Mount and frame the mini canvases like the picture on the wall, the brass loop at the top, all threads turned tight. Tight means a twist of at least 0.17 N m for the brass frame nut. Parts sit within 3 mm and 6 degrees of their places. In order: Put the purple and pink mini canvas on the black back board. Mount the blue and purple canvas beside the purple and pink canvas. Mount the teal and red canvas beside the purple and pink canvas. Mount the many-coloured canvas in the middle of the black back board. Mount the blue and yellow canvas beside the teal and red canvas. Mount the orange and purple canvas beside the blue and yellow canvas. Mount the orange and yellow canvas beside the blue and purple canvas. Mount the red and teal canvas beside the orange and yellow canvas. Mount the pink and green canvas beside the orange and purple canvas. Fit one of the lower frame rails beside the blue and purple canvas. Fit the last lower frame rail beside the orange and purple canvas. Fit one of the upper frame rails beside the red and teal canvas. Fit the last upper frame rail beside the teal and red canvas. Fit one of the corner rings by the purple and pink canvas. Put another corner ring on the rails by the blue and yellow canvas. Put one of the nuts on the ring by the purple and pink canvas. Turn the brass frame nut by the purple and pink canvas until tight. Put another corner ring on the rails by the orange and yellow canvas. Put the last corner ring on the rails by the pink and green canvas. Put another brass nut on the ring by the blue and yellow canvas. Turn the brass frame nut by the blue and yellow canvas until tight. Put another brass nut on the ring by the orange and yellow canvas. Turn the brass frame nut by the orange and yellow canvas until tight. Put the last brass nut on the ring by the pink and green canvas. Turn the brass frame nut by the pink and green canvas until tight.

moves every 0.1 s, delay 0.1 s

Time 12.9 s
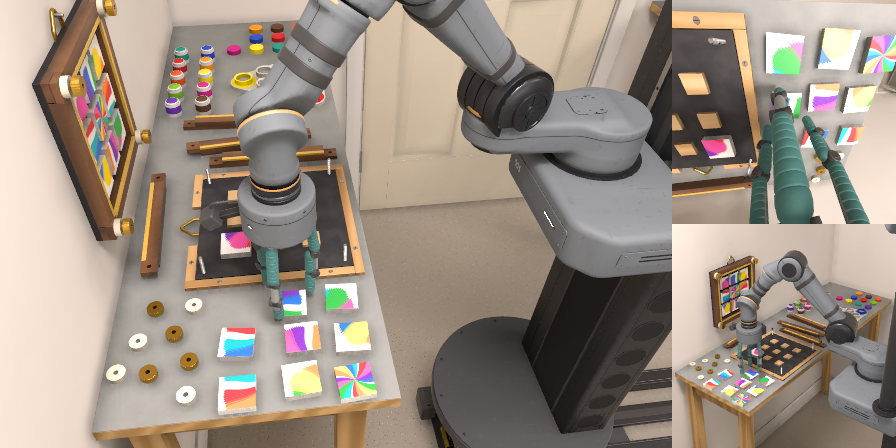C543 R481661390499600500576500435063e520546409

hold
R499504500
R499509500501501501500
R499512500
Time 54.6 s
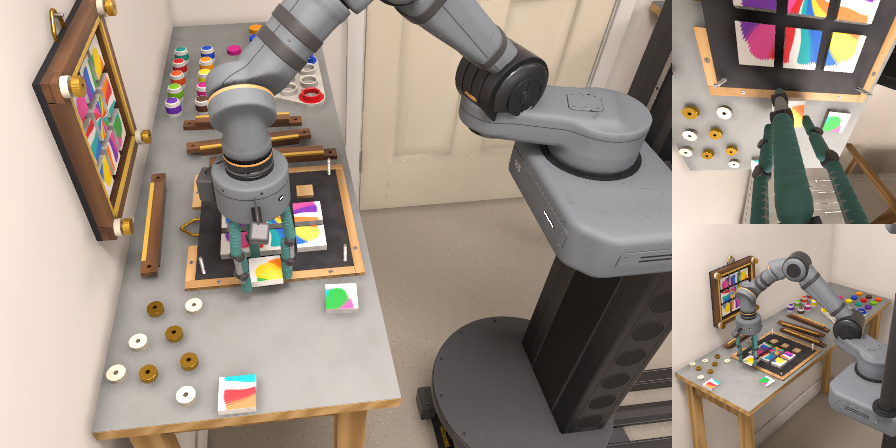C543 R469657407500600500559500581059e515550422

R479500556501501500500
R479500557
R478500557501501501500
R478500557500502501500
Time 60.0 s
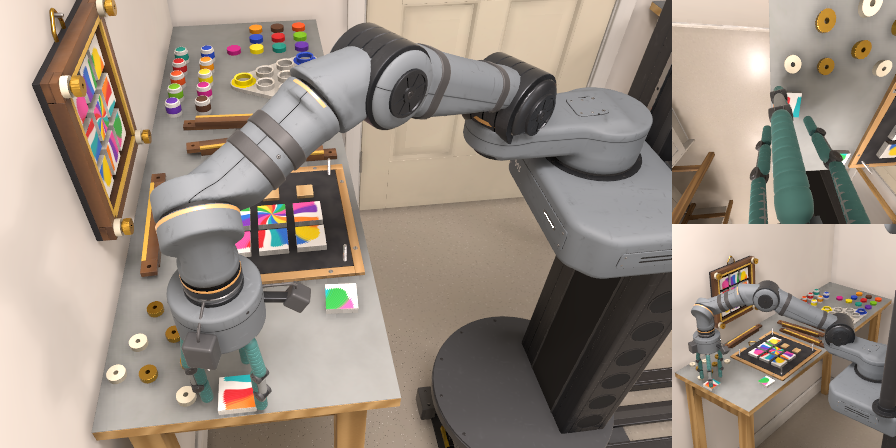C543 R468661350500600501421499562067e512569385

R500500500
hold
hold
R499504501
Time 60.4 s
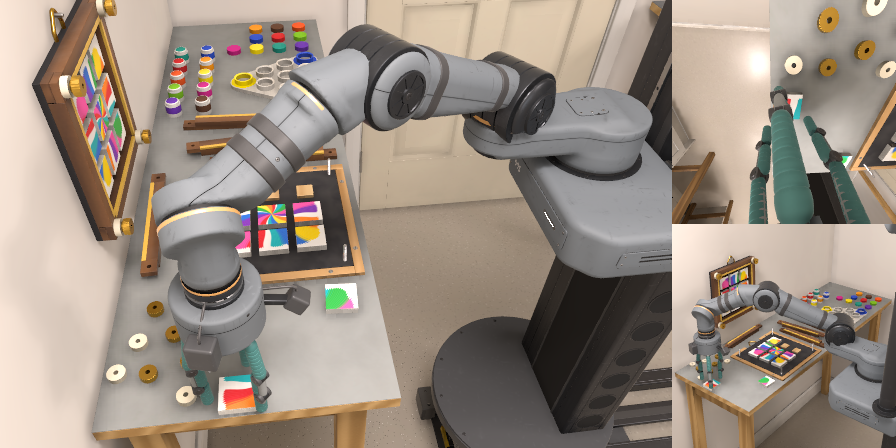C543 R468661350500600500421500562067e512570385

R499508501501501500500
R499511501
R500512500
R500508500
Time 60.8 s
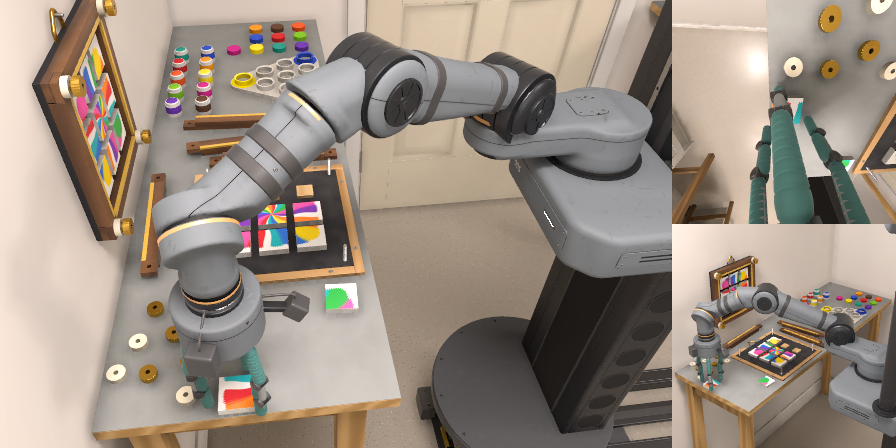C543 R468666350500600501422499563067e511572385

R500504500
R500502500
hold
hold
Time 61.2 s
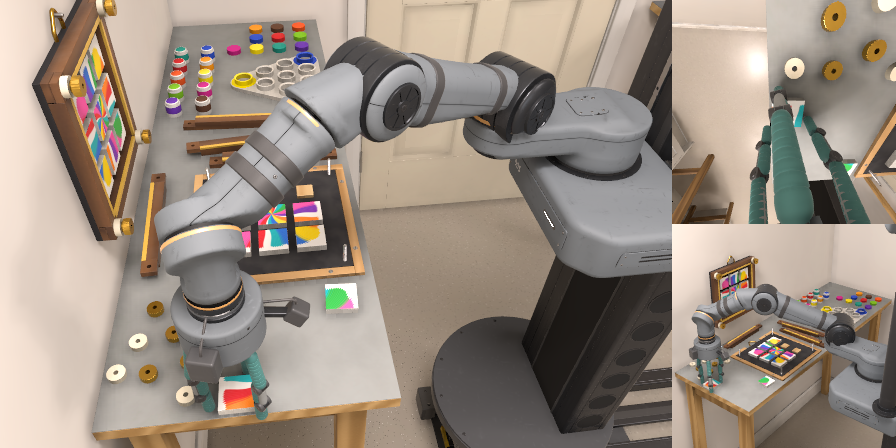C543 R468666350500600501422499563067e511573385

R500500500500500500484
hold
R500501500
hold
hold
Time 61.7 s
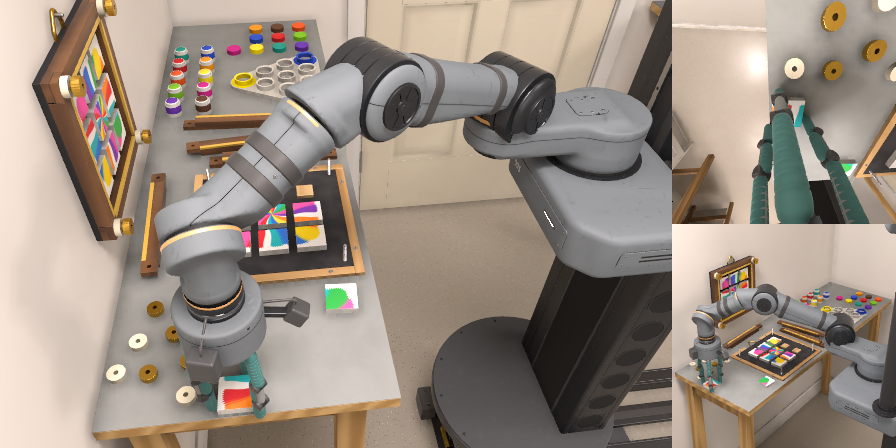C543 R468666350500600501422499563059e511573385

hold
hold
R500501500500500500490
hold
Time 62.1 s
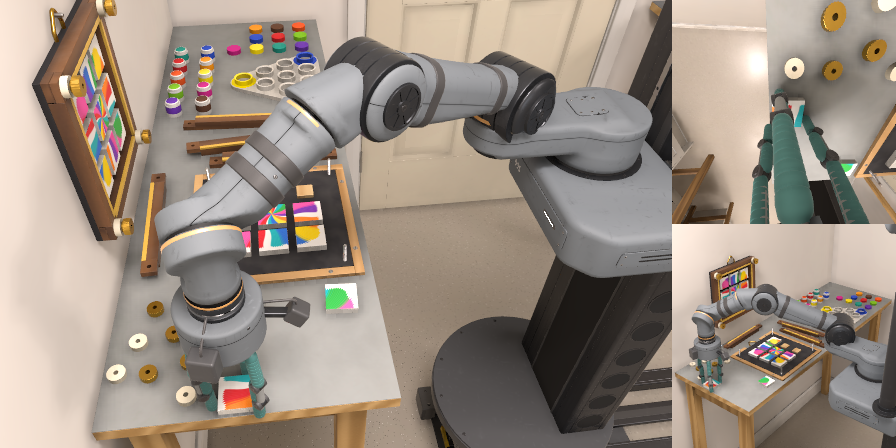C543 R468666350500600501422499563059e511573385

hold
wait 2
R500485502500501500500
R500471508500504500500
R500474528500512500500
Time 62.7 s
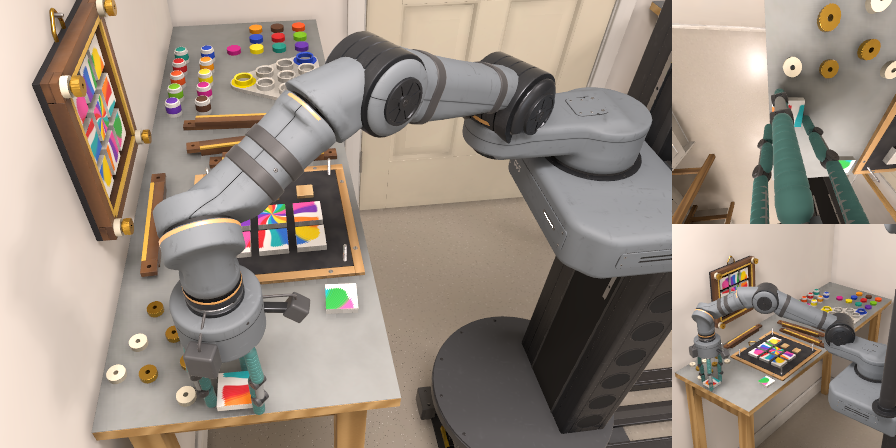C543 R468660351500600501424499565059e512568386

R501488549500521500500
R500496560499526500500
R500499562500527499500
R501500561500527499500
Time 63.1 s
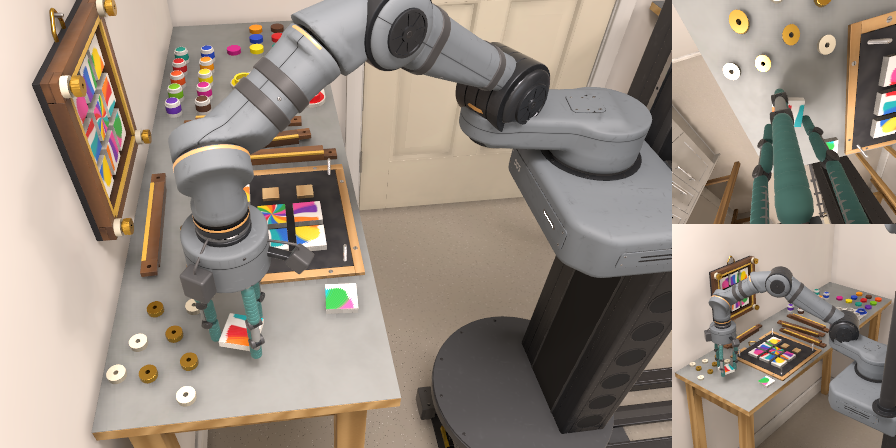C543 R468657376499600500451499587059e513558404

R501500561500527499500
R501500562501527500500e503490541
R500500562501527500500
R500500562500526499500
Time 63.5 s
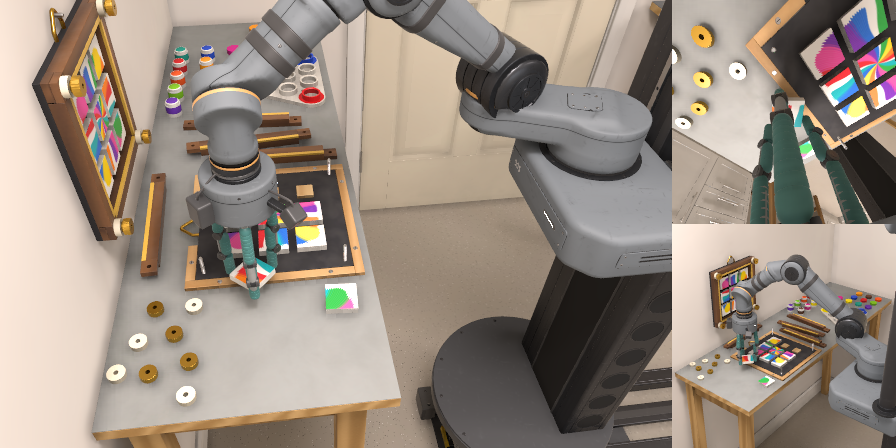C543 R469657403499600500491499600059e515552423

R500500561500526499500
R501500561501527500500
R501499561501527500500
R501500562500527500500
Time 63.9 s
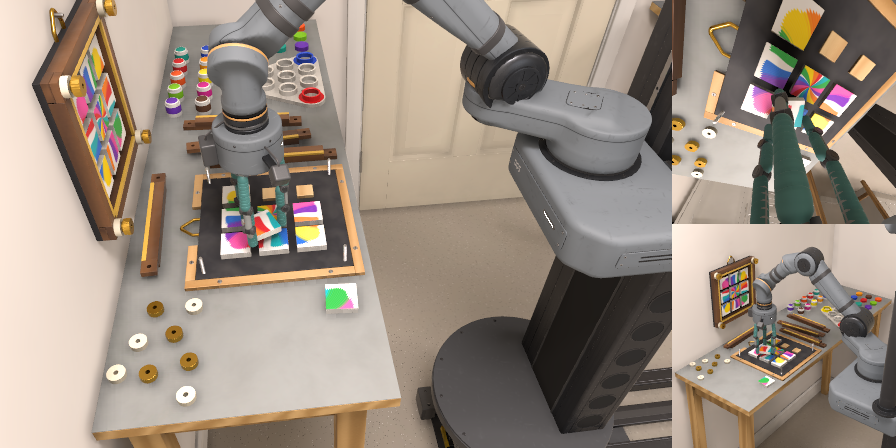C543 R469657430500600500531500595059e516549439

R500501560500526500500
R500507548501520500500
R500512533501514500500
R500509516501508500500
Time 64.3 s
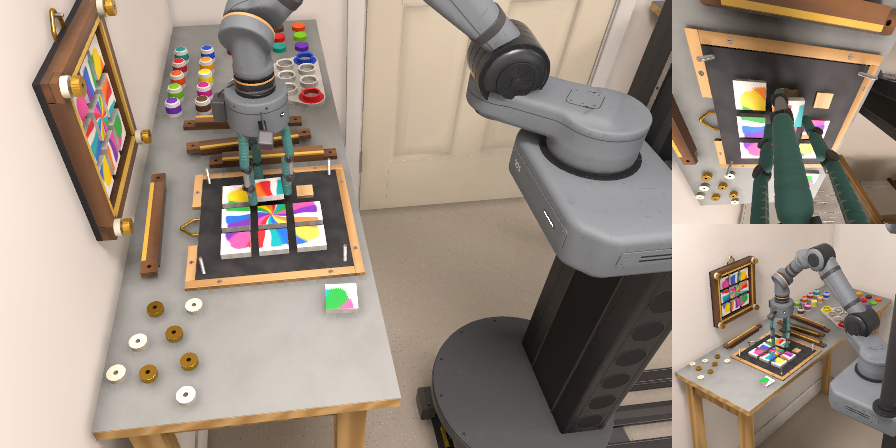C543 R469660451500600500560500580059e516550452

R500503505
hold
hold
hold
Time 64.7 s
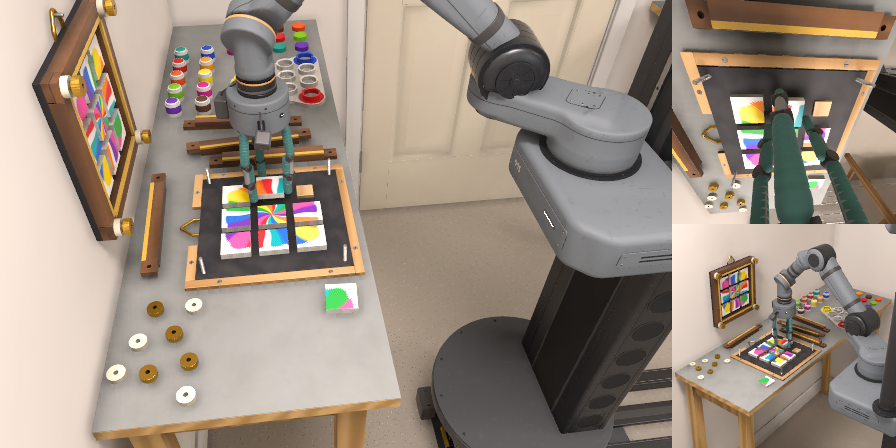C543 R470661452500600501562500579059e516550452

hold
R500502500
R500504499500499499500
R500505499
R500504500
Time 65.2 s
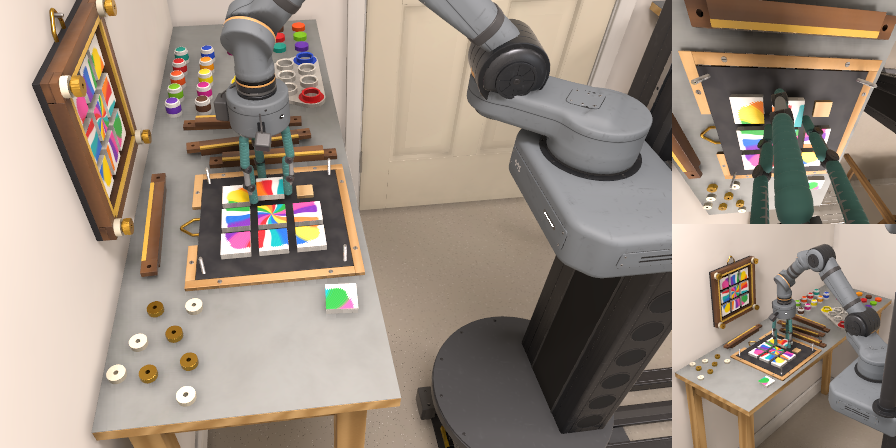C543 R470662452501600500561499579059e515551452

R500504501
R500504501
R500504500
R500504500
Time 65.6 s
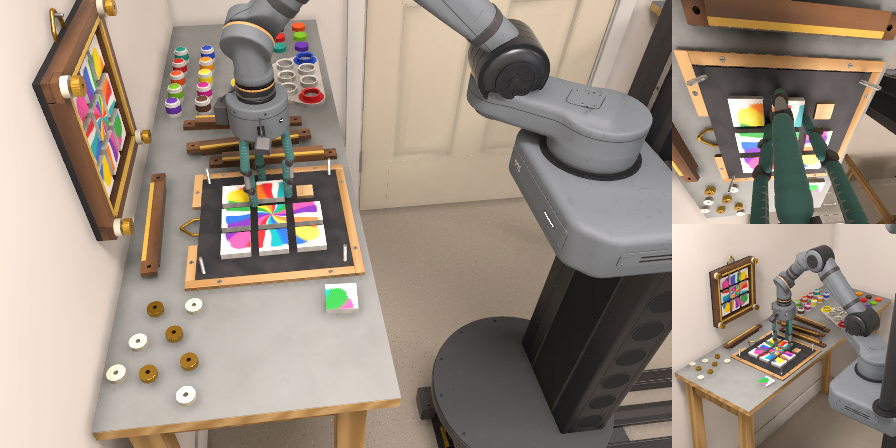C543 R469663452501600501561499579059e514552452

hold
hold
R500501500500500500510
R500501500500500500505
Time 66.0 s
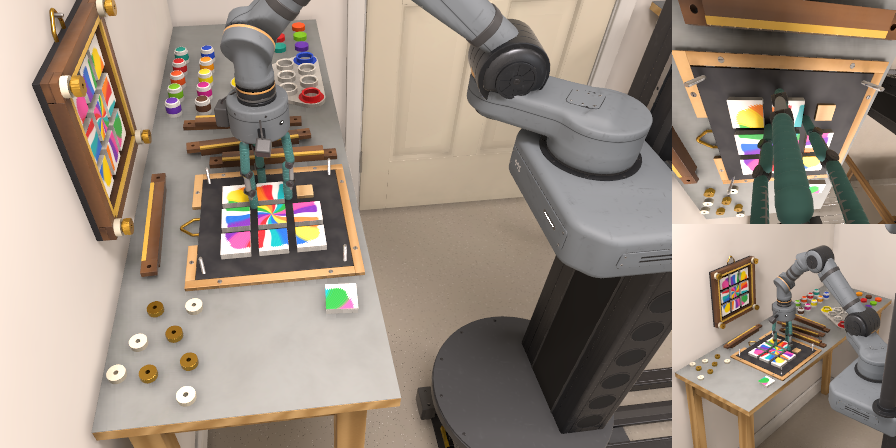C543 R469664452501600500561499579059e514552452

hold
hold
hold
hold
R501484498
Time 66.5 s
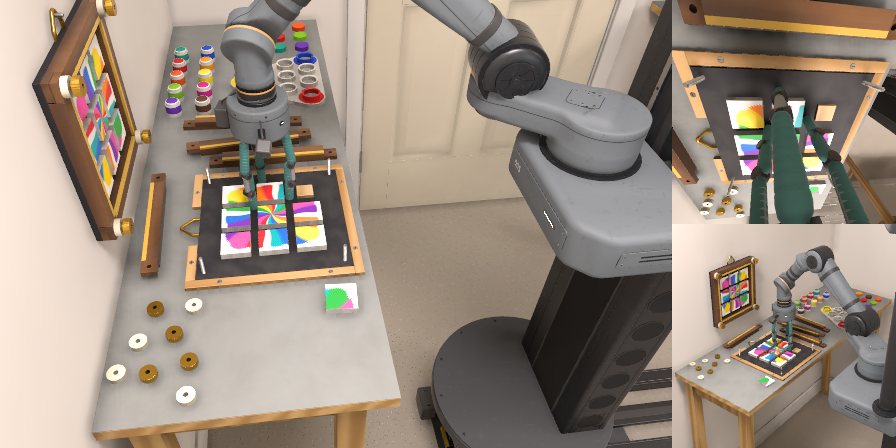C543 R470664452501600500561499579064e514552452

R503471493
R513475477500501500500
R522488461500502500500
R526496451500502500500
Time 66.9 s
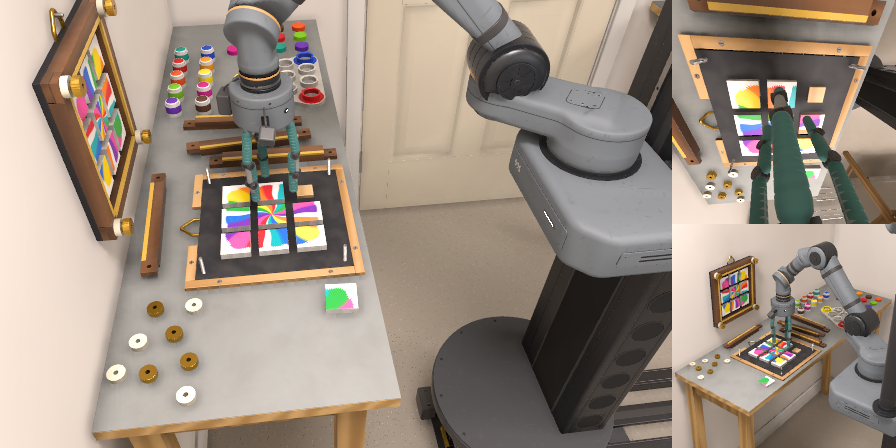C543 R475655443500600500562500578064e521545447

R528499448500502499500
R528500448500502499500e514493474
R528500448500502500500
R529500449500502500500
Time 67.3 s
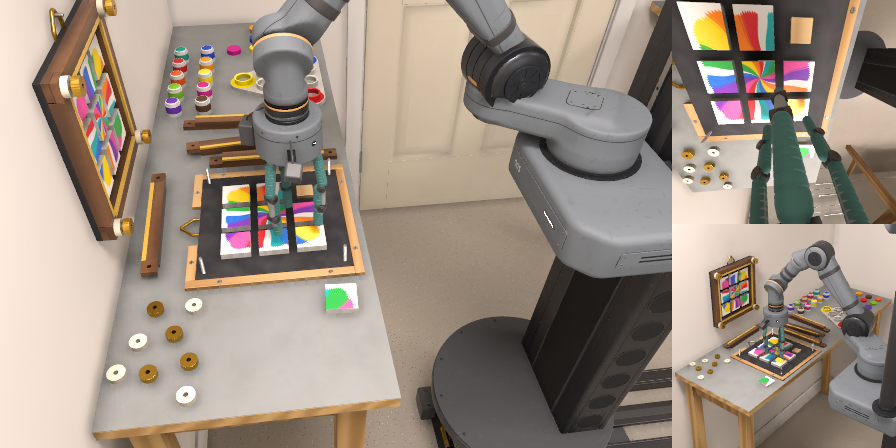C543 R486655420500600501564500576064e528541435

R529500448500502499500
R528500448500502499500
R526502451499502500500
R520512464
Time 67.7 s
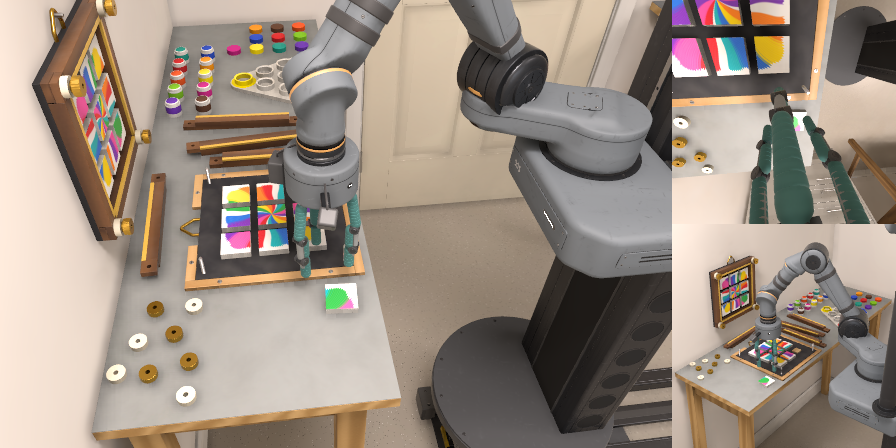C543 R499655397499600501567500574064e533539421

R512520479
R505515491500501499500
hold
hold
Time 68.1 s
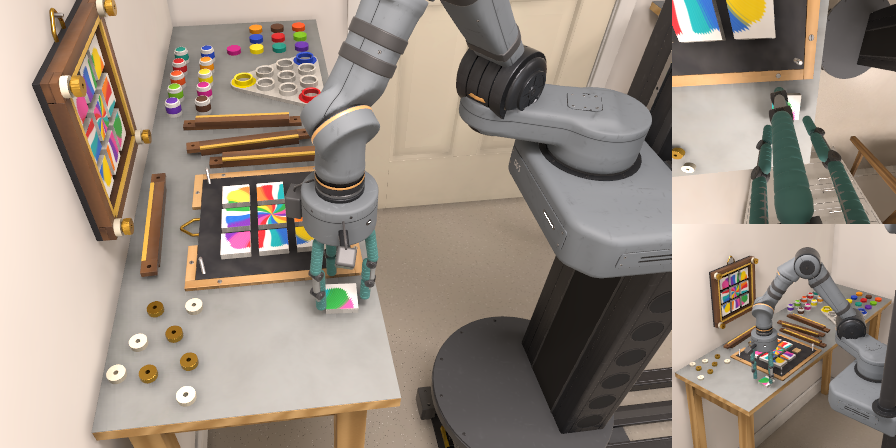C543 R502661391500600501568499574064e531542415

hold
R499505500499499500500
R499510500
R500511500499500500500
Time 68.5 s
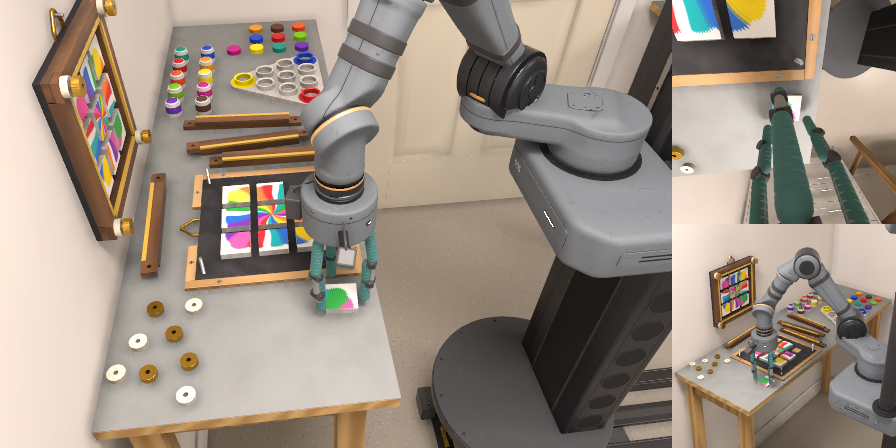C543 R502663391500600500567500574064e530543415

R501511500
R500508501
R500505500
R500502500
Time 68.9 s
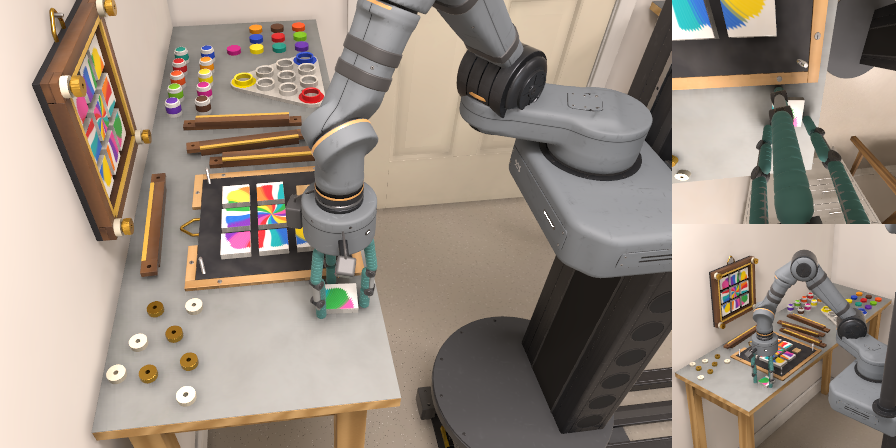C543 R502666391500600500567500574064e528544414

hold
R500500500500500500487
hold
R500501500
hold
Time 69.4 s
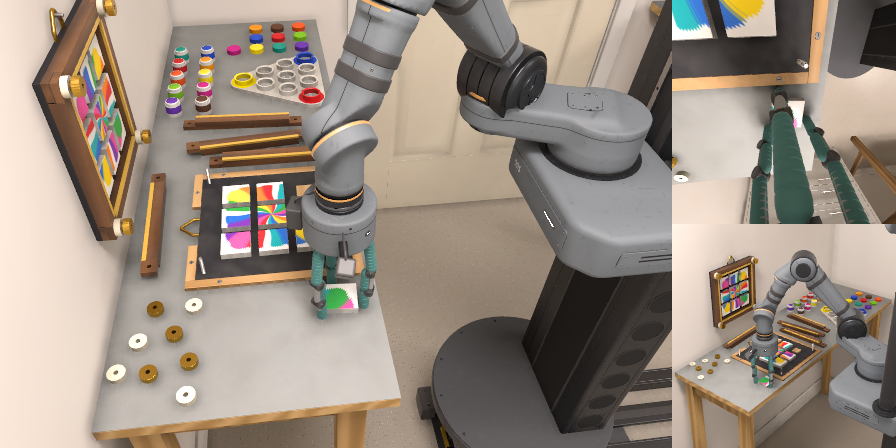C543 R502666391500600500567500574059e528544413

hold
hold
hold
hold
R500484500
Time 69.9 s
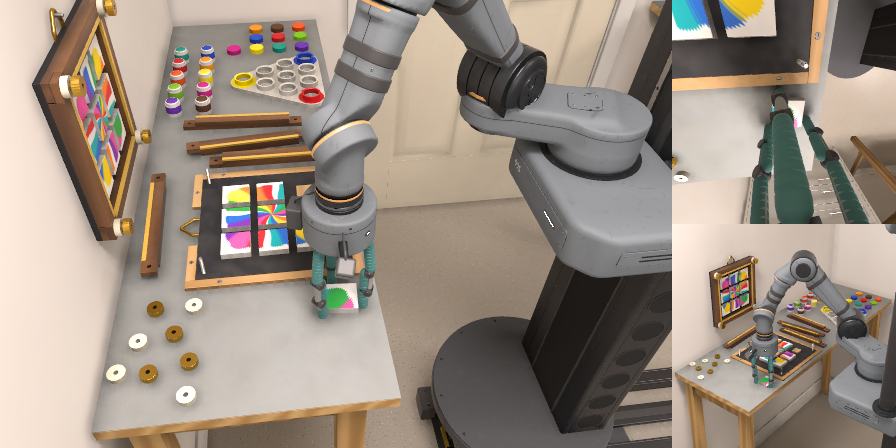C543 R502666391500600500567500574059e528544413

R499468503
R496465518
R491471534500499500500
R486483549500498499500
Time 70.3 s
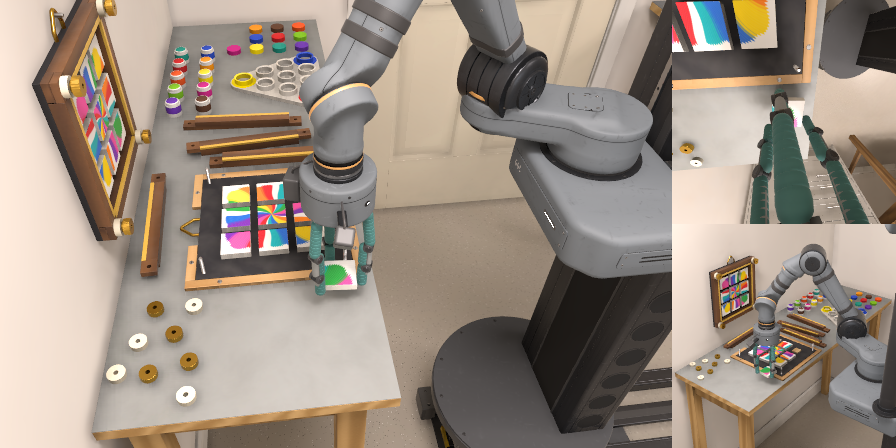C543 R500653398499600499567501574059e535538423

R484495558501498499500
R483500562501498500500
R484501562500498500500
R484500562500498500500
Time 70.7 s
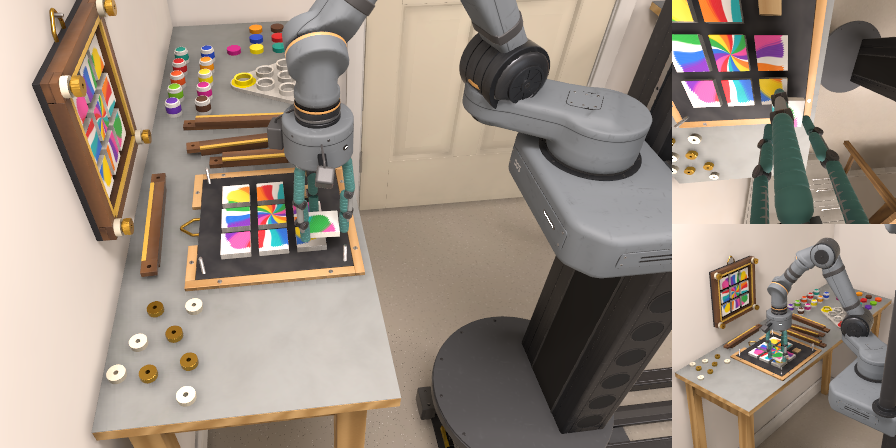C543 R493652425501600499564500577059e533537439

R483501561501498501500
R484505558501498501500
R485509551501498501500
R491518533
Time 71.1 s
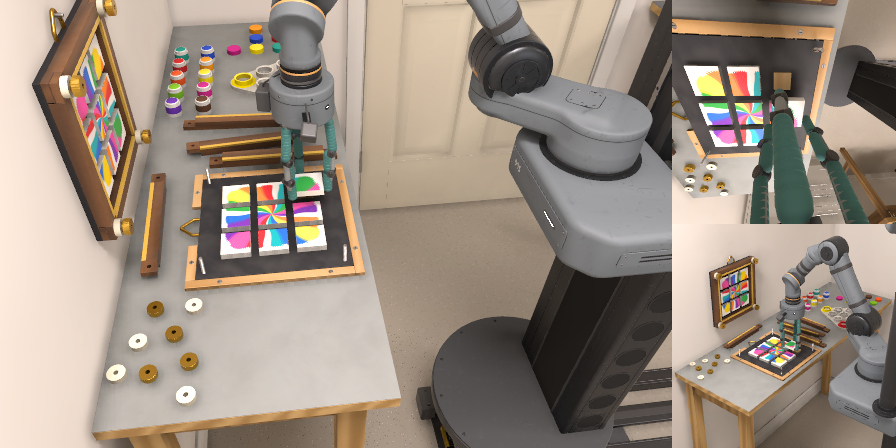C543 R486655452500600499562501579059e530540453

R496525515
R499517503
R499505500
hold
